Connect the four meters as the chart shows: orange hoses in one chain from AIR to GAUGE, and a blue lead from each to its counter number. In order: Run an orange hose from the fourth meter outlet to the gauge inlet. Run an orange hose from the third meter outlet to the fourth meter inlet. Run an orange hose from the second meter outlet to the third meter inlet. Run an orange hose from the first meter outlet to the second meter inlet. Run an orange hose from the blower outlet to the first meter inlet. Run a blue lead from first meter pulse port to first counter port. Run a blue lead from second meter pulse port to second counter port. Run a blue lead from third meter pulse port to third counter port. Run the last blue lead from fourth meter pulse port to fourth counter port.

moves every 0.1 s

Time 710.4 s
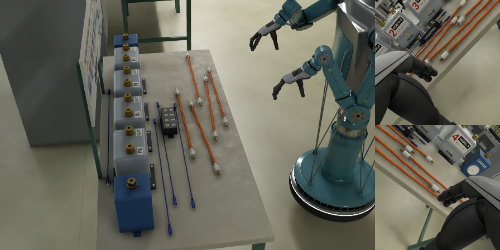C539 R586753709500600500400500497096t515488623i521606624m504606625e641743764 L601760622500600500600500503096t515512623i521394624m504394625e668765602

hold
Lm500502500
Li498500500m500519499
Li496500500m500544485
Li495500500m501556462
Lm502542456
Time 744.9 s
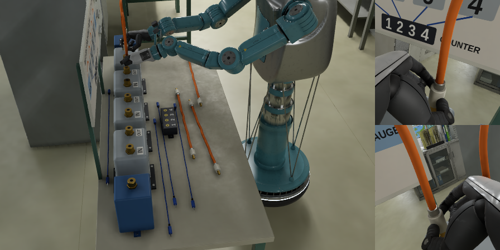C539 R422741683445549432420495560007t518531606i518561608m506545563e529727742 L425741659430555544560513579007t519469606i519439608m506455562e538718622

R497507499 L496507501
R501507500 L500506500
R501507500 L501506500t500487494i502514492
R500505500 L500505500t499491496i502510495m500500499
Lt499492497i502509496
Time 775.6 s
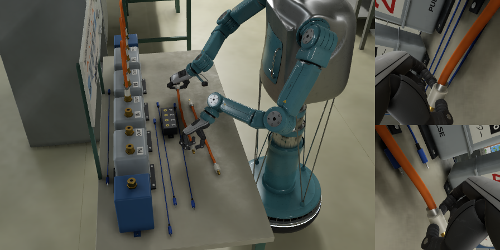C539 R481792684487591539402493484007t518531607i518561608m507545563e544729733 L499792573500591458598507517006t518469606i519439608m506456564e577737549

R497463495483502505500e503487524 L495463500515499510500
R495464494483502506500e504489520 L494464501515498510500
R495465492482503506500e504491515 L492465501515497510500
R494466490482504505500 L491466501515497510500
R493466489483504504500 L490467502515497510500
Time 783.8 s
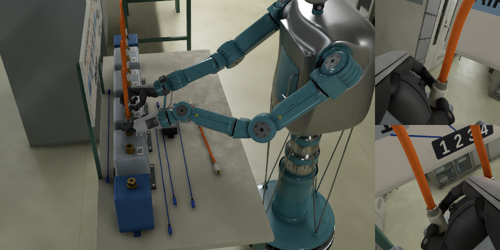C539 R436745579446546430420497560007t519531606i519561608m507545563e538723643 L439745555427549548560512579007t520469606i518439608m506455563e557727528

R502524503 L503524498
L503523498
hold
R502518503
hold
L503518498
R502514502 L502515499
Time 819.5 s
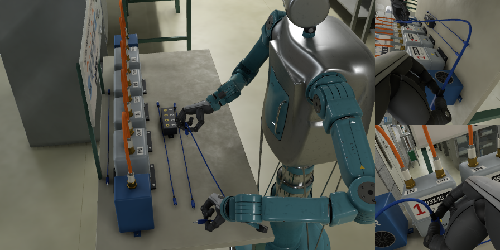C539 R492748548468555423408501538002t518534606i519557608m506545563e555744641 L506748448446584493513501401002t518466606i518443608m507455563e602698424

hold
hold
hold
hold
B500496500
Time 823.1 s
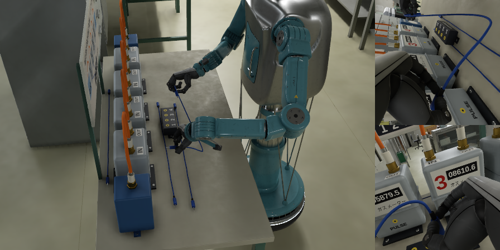C539 R481767630468555423408500538001t520534607i519556607m506545563e550748724 L480761539446584494513501401002t518466606i518443608m507455563e576715521

R501545483t501515493i503487492e508507480 L466530507t501486492i503513491
R500528489t501516491i501485489e505504487 L479519504t502484491i504515490
R501510496t503517490i500483488e502501495 L493507501t502483490i504516488
Rt503516491i503485490 Lt502484491i504515489
Rt501512494i502489493m500500499 Lt501488494i503511493m500500499
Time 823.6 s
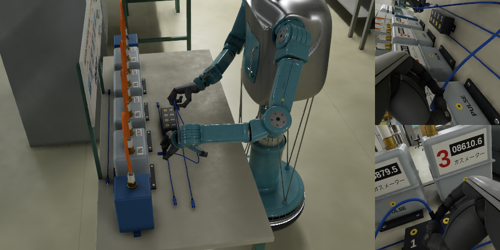C539 R481779626468555423408500538001t521535607i519556607m506545563e552750718 L471769541446584493513500401002t518466606i518443608m507455563e566721527

Rt499508497i501493496 Lt501493496i502508495
Lt500493497
R499499500i499492495 L500499499
Rt501508496m500500501 Lt502493497
L499500499
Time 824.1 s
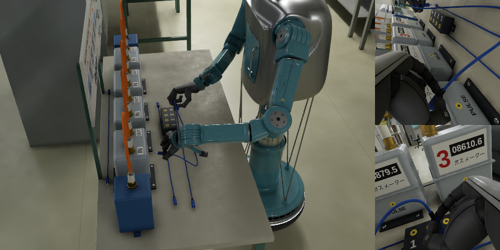C539 R481779626468555423408500538001t520535607i518556608m506545562e552750718 L471769541446584493513500401001t517465606i520443608m507455562e567721527

hold
hold
hold
R492501488496500506500 L499514504500500493500
R485502476492500510500 L497528507501500486500
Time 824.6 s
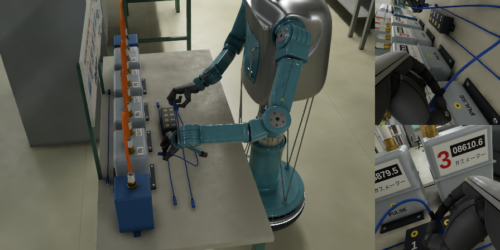C539 R480779624466552421408498538001t520535607i519556608m506545563e552750716 L471771541449586493513500401001t518465606i520443607m507455562e565721528

R482504472491500510500 L494533508502500484500
R483504474492500509500t500511494i502490493e498501467 L494530507502500486500m500500501
R487505477494500507500t501513493i503488492e494498471 L493526506501500490500t501491496i501509494
R490505481t501514492i503487491 L491521505500500495500t501489495i501511493
R494504489499500501500t501516491i504485490 L494512503500500498500t502487494i502512492
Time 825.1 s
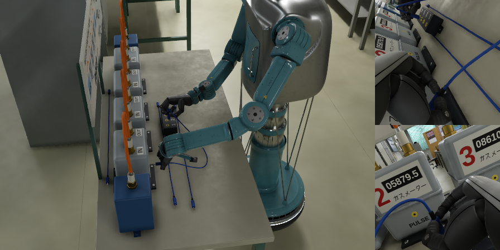C539 R472780611461537416408490539001t520535607i519556607m506545563e551750700 L468785544467594496513500401001t518465606i519443607m507455563e549722538

Rt500515491i503486490 Lt502488494
Rt500511494i502489493m500500499 Lt501492496i502508495m500500499
Rt499507496i501492495 Lt501493497i502507496
Ri500492495
hold
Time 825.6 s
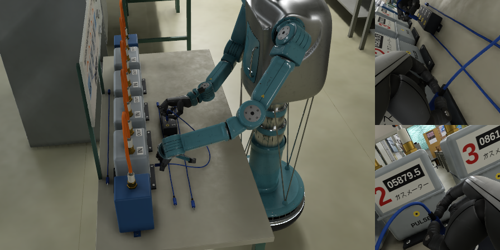C539 R471781610460537416408490539001t519535607i519556607m506545562e550750699 L467787545468595496513500401001t518465606i520443607m507455562e548722539

Rm500500501
R500500501
hold
hold
hold
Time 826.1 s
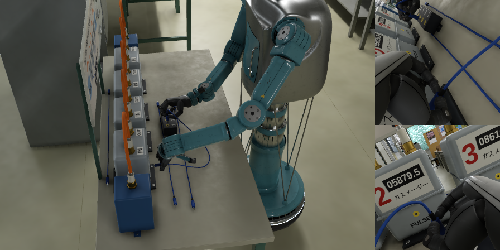C539 R471781610460537416408490539001t519534606i519556607m506545563e550750699 L467787545468595496513500401001t518465606i520443608m507455562e548722539

R500503498498500501500 L498500501
R500506497 L495500501
R500507498498500500500 L494500500
R499506500 L495500499
R500506500 L495500499
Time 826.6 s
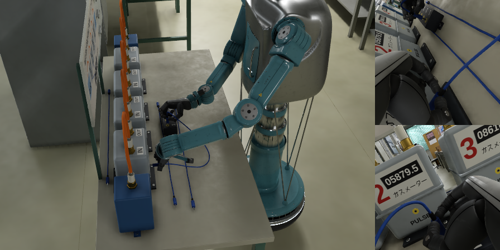C539 R471784609460534415408491539001t519534606i519556607m506545563e550750698 L465787545468595496513500401001t518465606i520443608m507455562e545721540

R500505500 L495500500
R500503500
hold
Rt501509496 Lt500491496i500509495m500500501
Rt501508497 Lt501489494i501511493
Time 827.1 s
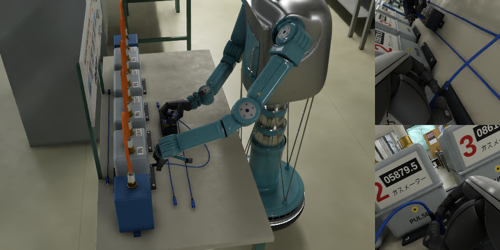C539 R471785609460534415408491539001t519535606i519556607m506545563e550750697 L464787545468595496513500401001t519465606i519443607m507455562e543721541

R500501500501500500500t502511495i502490494 Lt501485492i502514491
R500501500504501499500t502515492i503486491 L498500499499500504500t502482489i504517488
R500501501506501497500t502517490i503484489 L499500498498500509500t502479488i504519486
R500501501508501496500t501514493i502487491m500500499 L499499498499500512500t502480487
R501502501508501496500t500511495i502489494 L498498498499499511500t502478487i504520485
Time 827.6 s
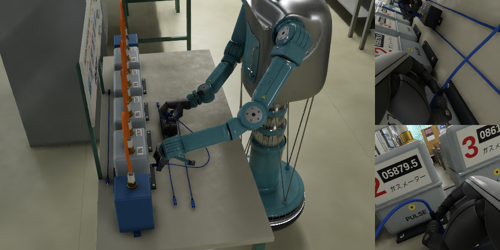C539 R471785610461544419409490539001t520535607i519556607m506545562e551750697 L464788545457590495512500401001t519465606i519443608m507455563e549724540

R502506501t501513493i503488492 L495498498499499507500
R502510502502500499500t500515492i503486491 L491497498
R502512502t501517490i504484489m500500501 L488495497
R502513502t500519488i504482487 L487495497
R503515502t501521487i505480485 L485495496
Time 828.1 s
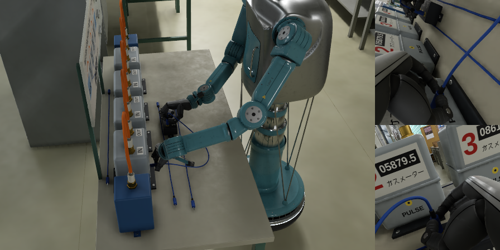C539 R471788610461546420409490539001t522535606i519557608m506545563e551750696 L462787544455589494513500401000t521464606i519443608m507455563e548724540

R503516502t499521488 L484495496
R503515502t498521486i504480486
L490495498
hold
hold
R502508501 L493497498
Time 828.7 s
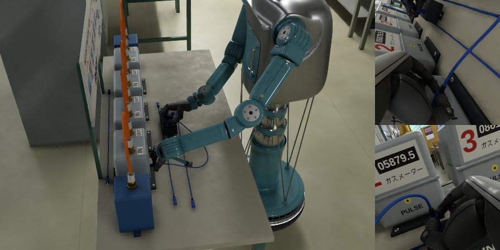C539 R471789610460546420409490539000t523536606i519557608m506545563e551750695 L460787544455589494512499401000t522464606i519443608m507455563e546723541

R501504500 L497499498
R500500498 L500501498
R499497498 L502503499
R499497498 L503503499
L502502499500500500500
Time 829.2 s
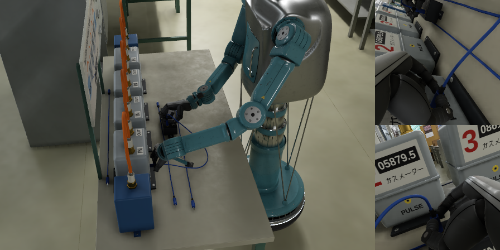C539 R471788610461547421409491539000t522536606i519557608m506545563e551750695 L461787544453588494513500401000t520464606i519443608m507455563e548724540

Rt499519487i504481486
Ri504480486
Rt499516490i503484489 Lt501485491i503516490
R500499499t500506497i501494497 Lt500495497i501506497
R500500499t500499500i500501500 L500501500t500501500i500499500
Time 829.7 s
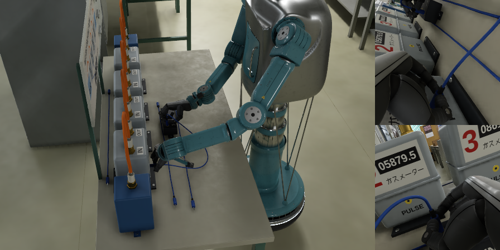C539 R471788610461547421409491539000t522536607i519557608m506545563e551750695 L461788544453588494513500401000t520464606i519443609m507455563e548724540

R500501499t500498500 Lt500501500
R500501500t500499500 L500500500
R502498505t500499500 L503495500
R505493512t501496502i500504500 L507487500t500503500i500497500
R509486522t498491501i499510499m500499505 L514477501t499509501i499491499m500501505
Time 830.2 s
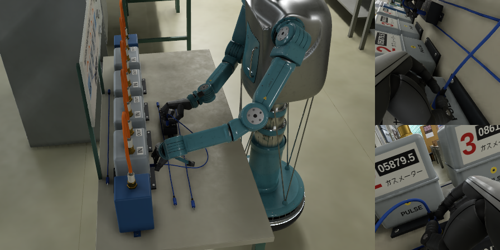C539 R472787611461547421409491539003t522534607i518559609m506545563e552751698 L462786544454588494513500401002t520465606i519441609m507455563e551724538

R512480527t497493500i499508499m500499506 L519469503t498508501m500502507
R511470520t496496500m500500506 L524464503t498504500i499495499m500502507
R509461508t497500499m500500506e500500520 L526463503m500500506e532486474
R508457501i500499500m500499505e495499513 L527464503m500500505
R508457500m500499504e494498509 L528464504
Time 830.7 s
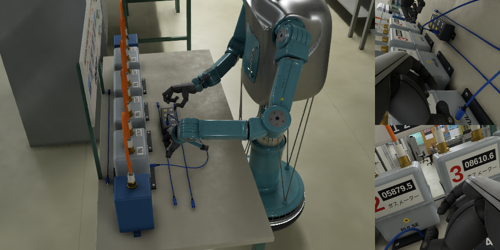C539 R477770620461547421409491539013t518527607i518567608m506544572e555751711 L475767545453588493513499401012t518472606i517433608m507457572e568719526

R508456501e495498506 L528463504
R507458501m500500501e494498503 L526465503
R504474500 L516479502
hold
L499500500
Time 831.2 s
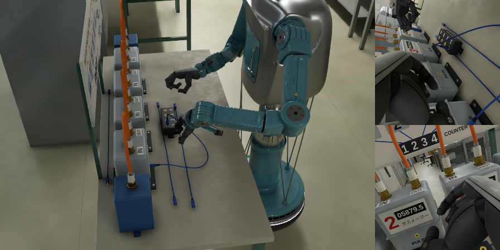C539 R480754620461547421409491539012t517528607i518566608m506544574e553751712 L485754547453588493513499401012t518472606i517433608m507457574e578711519

hold
hold
hold
R498501506507498499500 L501502494500492500500
R496502512515497497500 L501504489499485500500
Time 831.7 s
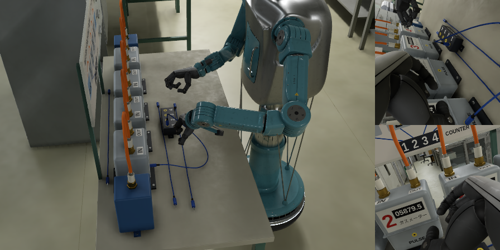C539 R480755622463552423408489537012t517528607i518566608m506544574e552750713 L485754545454588490520499402012t518472606i517433608m507457574e578710519

R495502516519496497500 L502505488499482501500
R496503515519496497500 L502505488499482501500
R495503515519496496500e477491508 L502505487499482501500
R495502515519496496500 L501505487499482501500
R495502515519496496500 L501505488499482501500
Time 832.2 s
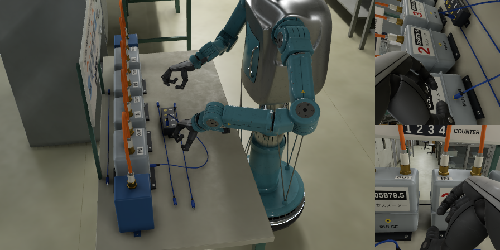C539 R477757631471578444405483526012t517528607i518566608m506544574e540746717 L486757538459587474551498414012t518472606i517433608m507457574e585707516

R496503514518496496500 L501505488499482501500
R495503514518496497500 L501505488499482501500
R495504514519496497500 L501505488499482501500
R495504514519496496500e481489499 L501505488499482501500
R495503514519496496500e481489498 L501505488499482501500
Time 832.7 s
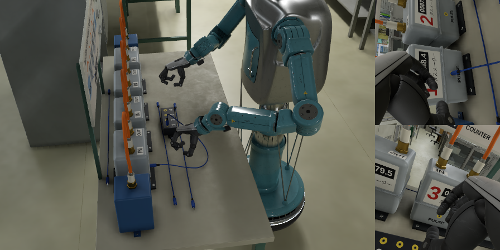C539 R475759638479592468402483514012t517528607i518566608m506544574e531741717 L487759532467586462574498433012t518472606i517433608m507457574e588708517

R495503514519497497500e483490497 L501504487499482501500
R495504514518497497500 L500504486499482501500
R495504513518496496500 L501505487499482501500
R495505514519496496500 L501505488499482500500
R496505514519496496500 L501505488499482500500
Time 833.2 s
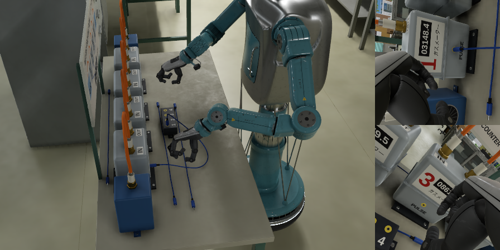C539 R473762647486599500401486501012t517528607i518566608m506544574e524736715 L488762525481585452592498460012t518472606i517433608m507457574e589718522

R496505514519496497500 L500505487499482501500
R495505513518496497500 L500505487499482501500
R495505513518496497500 L500505487499482501500
R495508513518497496500 L499507487499483500500
R494511512517497497500 L499511488499485500500
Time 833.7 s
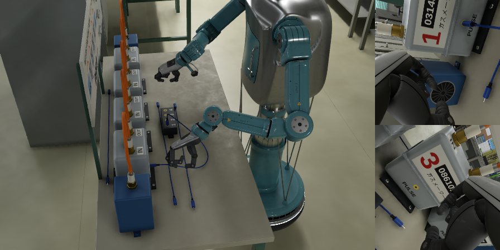C539 R470765656491593535401494490012t517528607i518566608m506544574e518732712 L489765517498585447600499495012t518472606i517433608m507457574e585727529

R493516510514497497500e493494496 L497516489498486500500
R492521509512497498500 L495521491499488501500
R491528507510498498500 L492527493499491501500
R489534504507498499500 L490534494499493500500
R488540501505499499500 L488540495499495500500
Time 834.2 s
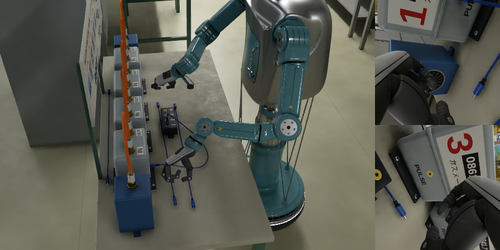C539 R465779660492585552401499485012t517528607i518566608m506544574e517732709 L485779512508584446599500513012t518472606i517433608m507457574e579735537

R487542501 L487541497
R492528500501499500500 L492527498500499500500
L497510499
R500501500 L500501500
hold
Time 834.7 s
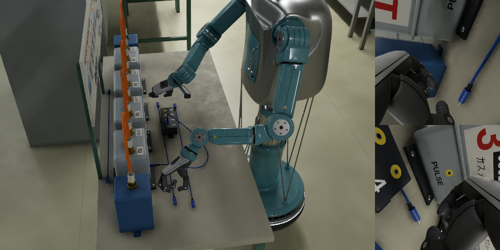C539 R463789661492584554401500485012t517528607i518566608m506544574e519733705 L483789511508584446599500515012t518472606i517433608m507457574e574738542

hold
hold
R493513499t500502499i500499499 L500512499
R488525498499499500500t501507497i501493497m500500498 L500525499500500501500
R490526498t500502499i500498499m500500501 L499527500
R495520499t501507498i501493498m500500499 L500520501
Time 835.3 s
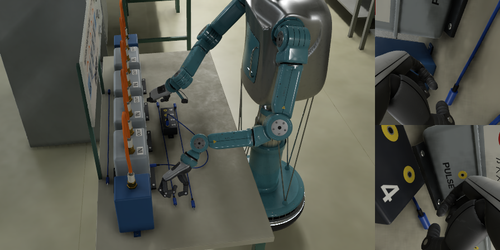C539 R459796660492584553401500484006t518532605i518562606m506543573e520734701 L482796511508584446599500515012t518472606i517433608m507457574e573739545

R498516500t500498502i500501502m500500501 L500516501
R500515500t500502500i500497500m500500499e501500495 L500515500
R500510500t499497502i499503502m500500501 L500510500
hold
Rt500497501 Li500500501
